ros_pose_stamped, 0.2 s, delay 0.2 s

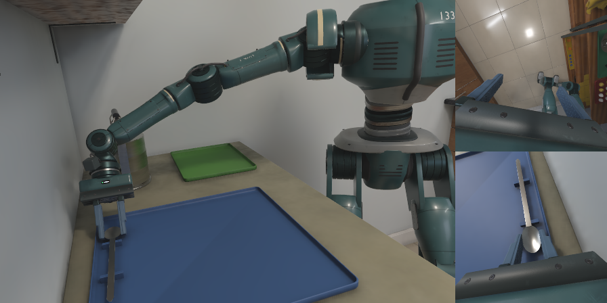R 451 -662 20, 55 30 -78, 49 -87 1, 33. L 380 374 241, 0 0 -100, 0 -100 0, 110. Base. Camera 1015 -265 388, -93 -21 -30, -20 98 -7
right_pose: {position: {x: 0.4510, y: -0.6620, z: 0.0200}, orientation: {x: -0.912, y: -0.243, z: -0.322, w: 0.078}}
right_gripper: {position: 0.0328}
left_pose: {position: {x: 0.3802, y: 0.3735, z: 0.2412}, orientation: {x: 1.000, y: 0.000, z: 0.000, w: 0.000}}
left_gripper: {position: 0.1100}
base: {forward: 0.0000, left: 0.0000, turn_left: 0.000}

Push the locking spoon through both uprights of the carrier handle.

right_pose: {position: {x: 0.4514, y: -0.6621, z: 0.0418}, orientation: {x: -0.912, y: -0.243, z: -0.321, w: 0.078}}
right_gripper: {position: 0.0221}
base: {forward: 0.0001, left: 0.0000, turn_left: 0.000}
